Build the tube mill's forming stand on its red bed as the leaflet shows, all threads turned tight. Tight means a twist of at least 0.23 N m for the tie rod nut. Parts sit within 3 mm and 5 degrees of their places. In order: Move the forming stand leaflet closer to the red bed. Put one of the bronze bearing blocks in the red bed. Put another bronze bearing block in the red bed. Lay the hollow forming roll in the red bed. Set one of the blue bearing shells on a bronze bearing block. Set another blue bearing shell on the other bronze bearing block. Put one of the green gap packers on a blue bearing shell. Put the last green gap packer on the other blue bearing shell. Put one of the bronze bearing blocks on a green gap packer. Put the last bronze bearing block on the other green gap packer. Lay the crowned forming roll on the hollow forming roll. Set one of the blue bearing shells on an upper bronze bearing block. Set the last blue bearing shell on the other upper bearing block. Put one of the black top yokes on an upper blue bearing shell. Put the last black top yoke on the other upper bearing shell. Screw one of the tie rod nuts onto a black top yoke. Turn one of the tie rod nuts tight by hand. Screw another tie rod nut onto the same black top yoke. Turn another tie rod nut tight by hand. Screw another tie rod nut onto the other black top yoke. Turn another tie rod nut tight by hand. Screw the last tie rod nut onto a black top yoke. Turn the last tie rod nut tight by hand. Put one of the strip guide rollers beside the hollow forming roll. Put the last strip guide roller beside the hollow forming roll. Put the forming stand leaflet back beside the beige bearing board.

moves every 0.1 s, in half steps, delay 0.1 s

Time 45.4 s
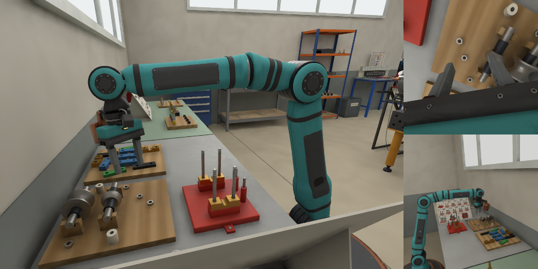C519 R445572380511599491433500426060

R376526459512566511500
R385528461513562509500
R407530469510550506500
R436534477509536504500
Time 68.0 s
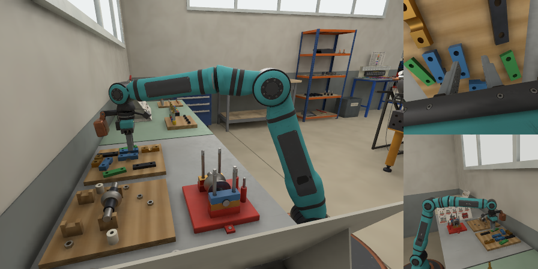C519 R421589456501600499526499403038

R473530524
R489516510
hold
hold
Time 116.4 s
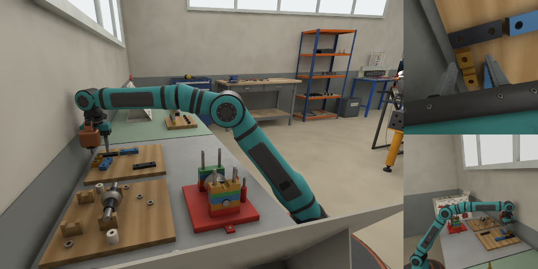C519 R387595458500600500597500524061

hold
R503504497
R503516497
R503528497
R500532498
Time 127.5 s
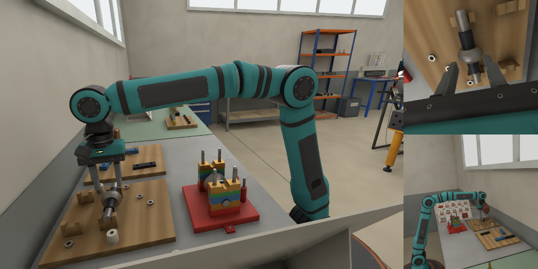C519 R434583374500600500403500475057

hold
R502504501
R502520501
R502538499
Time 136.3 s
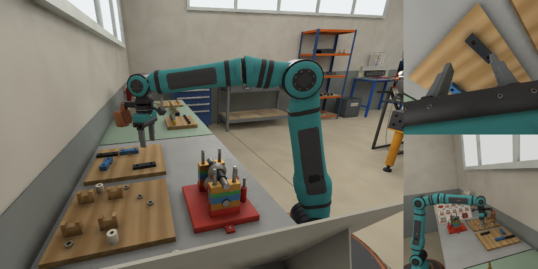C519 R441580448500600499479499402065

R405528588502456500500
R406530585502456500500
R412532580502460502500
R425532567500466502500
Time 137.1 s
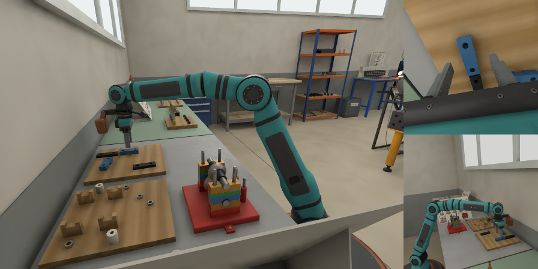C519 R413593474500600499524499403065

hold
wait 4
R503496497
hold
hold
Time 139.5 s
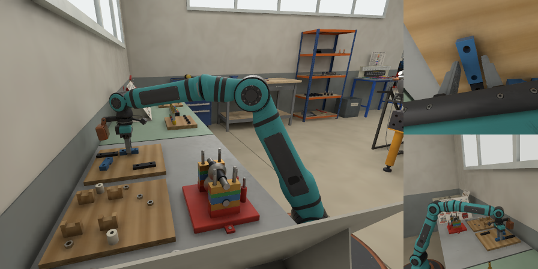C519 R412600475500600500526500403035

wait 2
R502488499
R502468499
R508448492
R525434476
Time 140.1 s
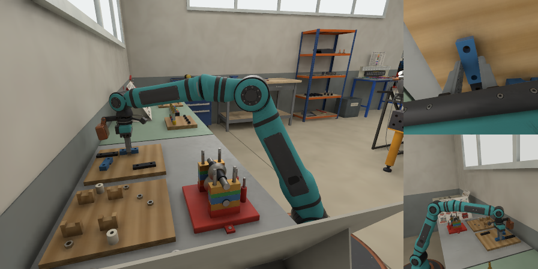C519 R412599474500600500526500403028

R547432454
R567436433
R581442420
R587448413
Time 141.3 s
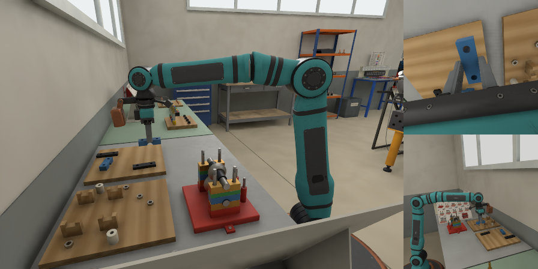C519 R450572437500600500526500403028

R592456409
R592460409
R592464408
R593466407
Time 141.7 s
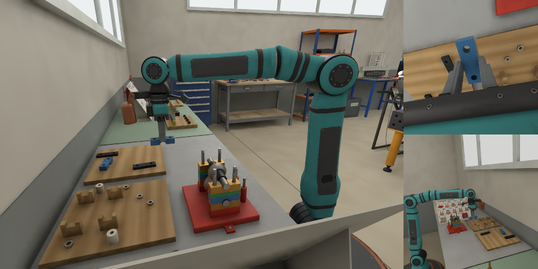C519 R466565420500600500526500403028

R593470407
R595474407
R595478407
R595482405
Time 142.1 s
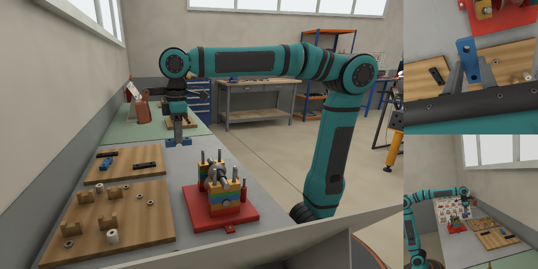C519 R482560404500600500526500403028

R592484409
R584488419
R570492430
R554496444
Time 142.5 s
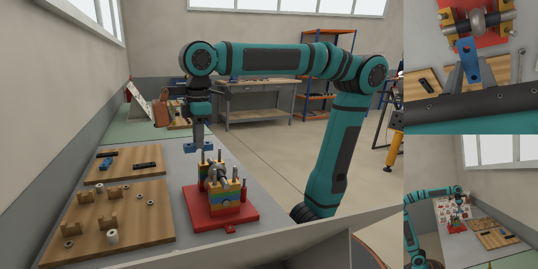C519 R498558388500600500526501403028

R548498451
R554502446
R558506443
R550516453
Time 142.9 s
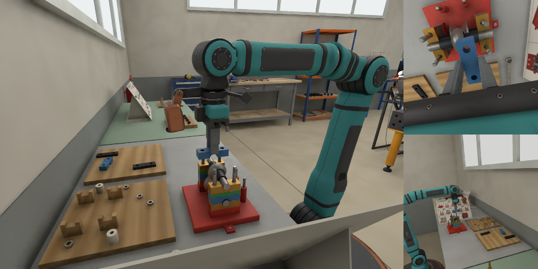C519 R508558378500600500526500403028

R533520469
R516514486
hold
hold
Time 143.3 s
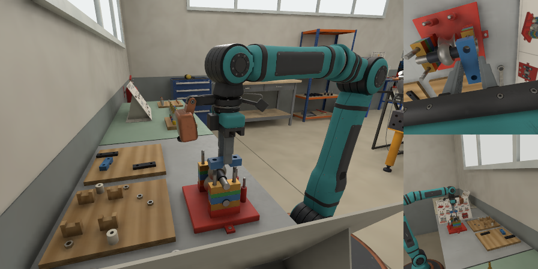C519 R515562371500600500526500403028

hold
hold
hold
R501498502
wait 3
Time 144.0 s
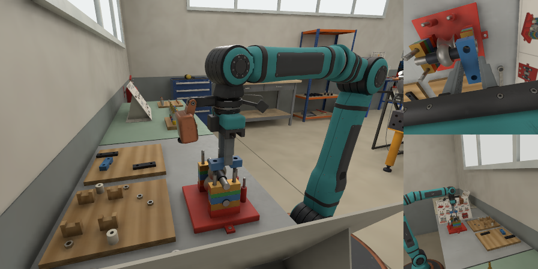C519 R515562371500600500526500403028

R501502502499500502500
R501510502499500504500
R501518502
R502524501
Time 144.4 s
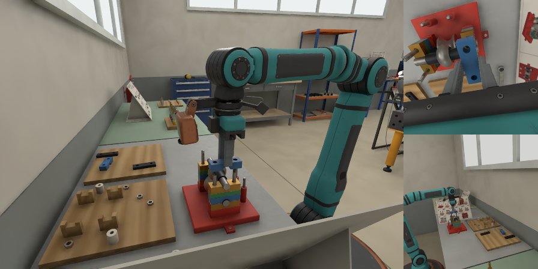C519 R515564372499600500526500403028

R502538501
R502548501
R502548501
R502538501
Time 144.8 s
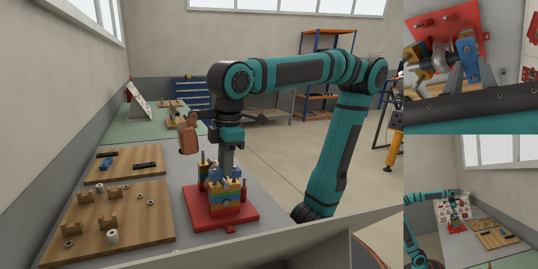C519 R515571372499600500526500403028

R502520501
hold
hold
R502496501
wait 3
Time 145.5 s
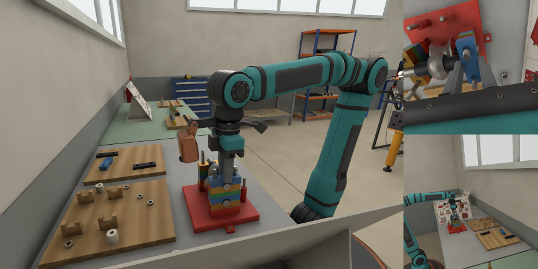C519 R515575372498600499526500403028

R502498501500500500510
hold
hold
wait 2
R501478502
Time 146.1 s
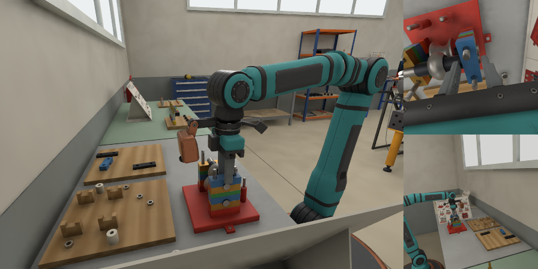C519 R515575371499600499526500403038

R501454502
R494434507499498502500
R484432512500494500500
R473448518500490500500
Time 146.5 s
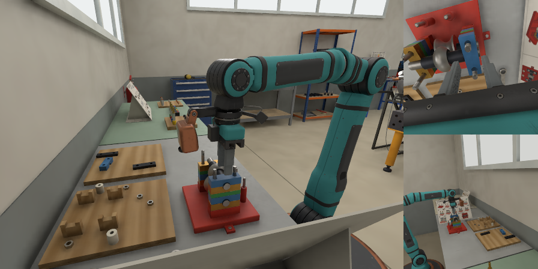C519 R514567372498600499526500404038

R464472523500488500500
R446494536500482500500
R425506550500474500500
R404514562502466501500
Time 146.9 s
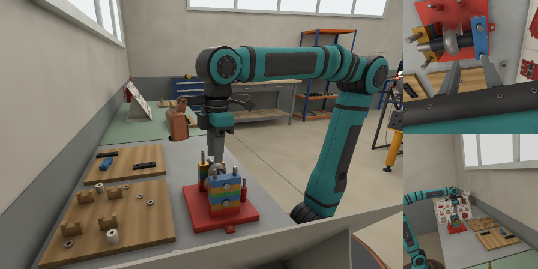C519 R506562377498600499535500406038

R393518567502462501500
R389522572502462501500
R389524572502462501500
R387526571502462501500
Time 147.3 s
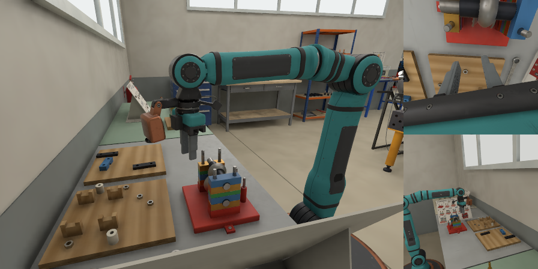C519 R487566389499600499555500417038

R389528571502460501500
R387528571502460501500
R388528571501460501500
R389528572501462501500
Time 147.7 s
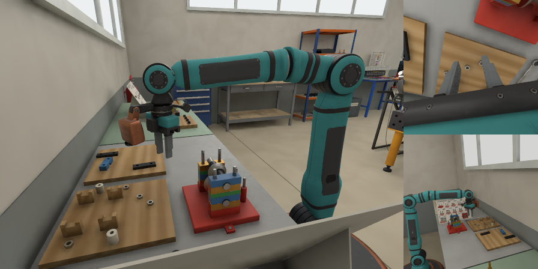C519 R467571401499600499574500432038

R390528571500462500500
R389528572503462500500
R388528571503462501500
R388528571503462501500
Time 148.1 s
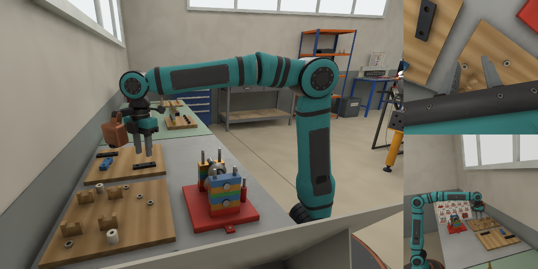C519 R447577414500600499588500452038

R388528571501462502500
R389528571501460502500
R389528569501460502500
R389528569502462499500
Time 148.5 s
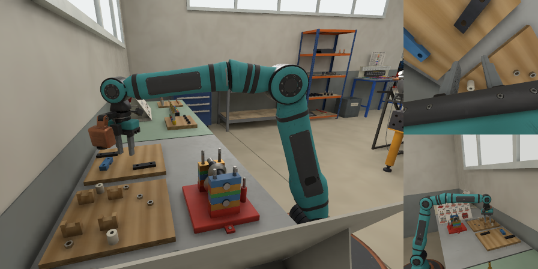C519 R426582426500600499597500474038

R391528568502462500500
R398530566502464500500
R406530559500468502500
R428534546500476502500
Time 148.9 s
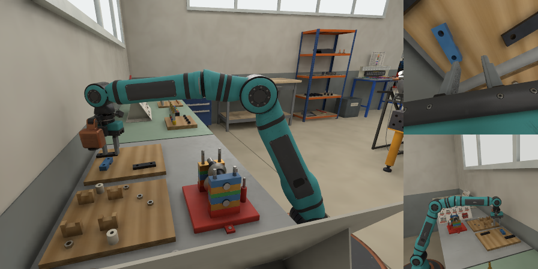C519 R407588439500600499600500498038

R450534532502482502500
R475526515
hold
R500502500
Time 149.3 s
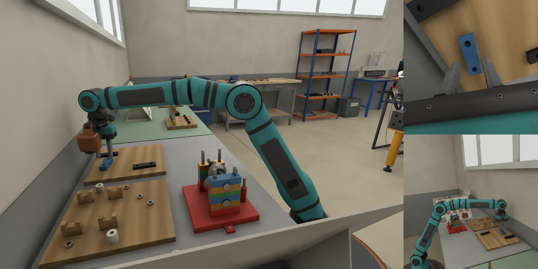C519 R398593444500600500600500508038

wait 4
R502496496
hold
hold
hold
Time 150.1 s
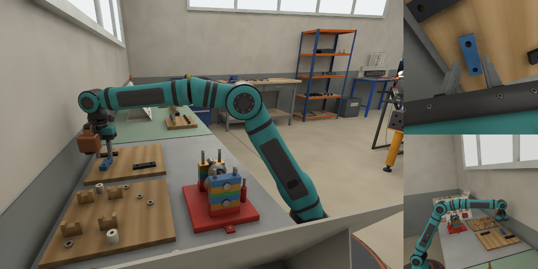C519 R398594444500600500600500508038

R504512498500498500500
R506526500500496500500
R504532500
R502526500
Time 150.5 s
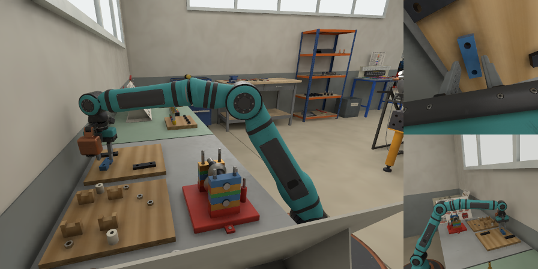C519 R398597444500600500600500509038

R502516498
hold
hold
hold
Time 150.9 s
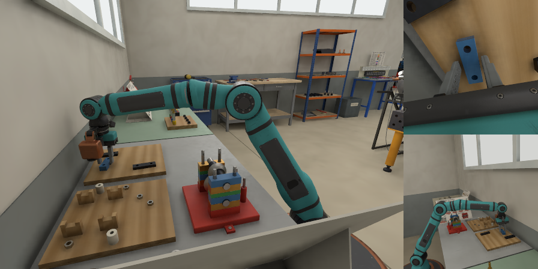C519 R398600444500600500600500509038

R502496498500500500462
hold
hold
hold
R502494500
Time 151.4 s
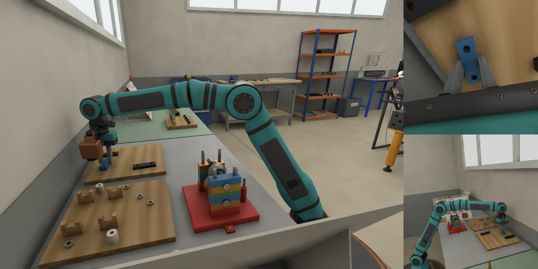C519 R398600444500600500600500509028

R502476500
R506454499500502500500
R527438489500508500500
R552436479500518500500
R579440468500528500500
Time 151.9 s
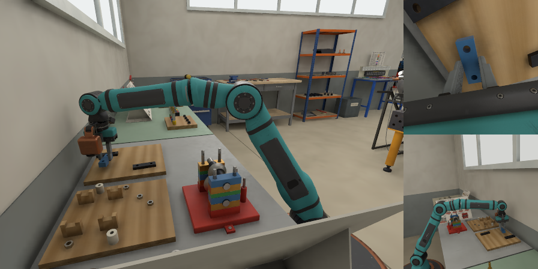C519 R399594444500600500600500508028

R598446461500536500500
R610454456500540500500
R616458455500542500500
R617460455500542500500
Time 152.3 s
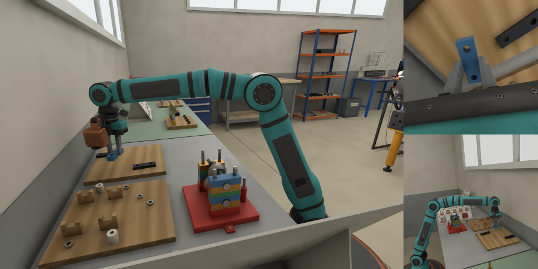C519 R415585437500600500599500488028

R618460455500542500500
R618460453500542500500
R619462452498542501500
R619462454498544501500
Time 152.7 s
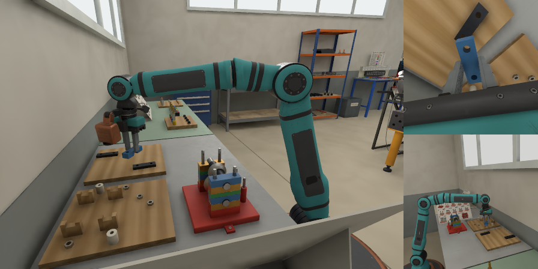C519 R435579429500600500593500462028

R619460453500544500500
R618460453500544500500
R619460454499542498500
R618460454499542498500
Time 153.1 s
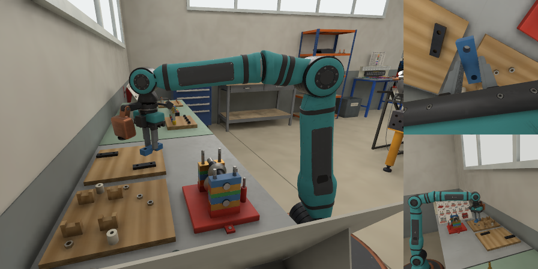C519 R456573421499600500579501439028

R617460455499542499500
R616462454500542500500
R617462456500542500500
R617462455500542500500
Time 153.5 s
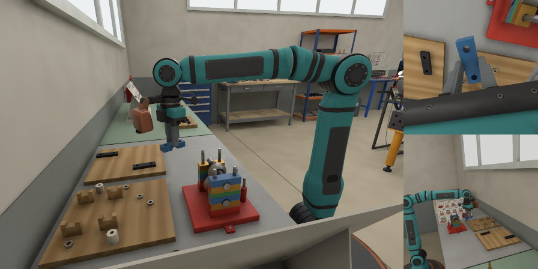C519 R477567413500600500560500420028

R615464456500542500500
R606470459498540499500
R595478464498536499500
R570492472498526499500
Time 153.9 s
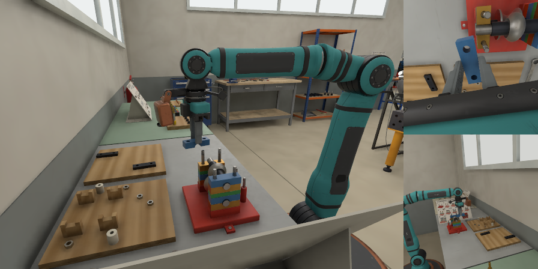C519 R497561405499600500538501407028

R546506482500516500500
R521510492
hold
hold
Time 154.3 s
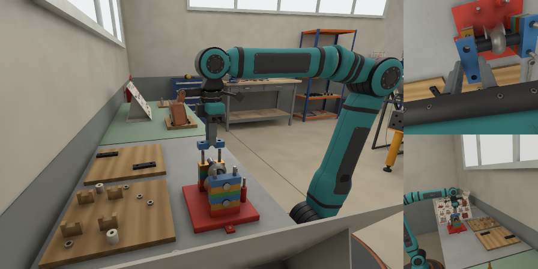C519 R506562401500600500526500403028

R504494501
hold
hold
hold
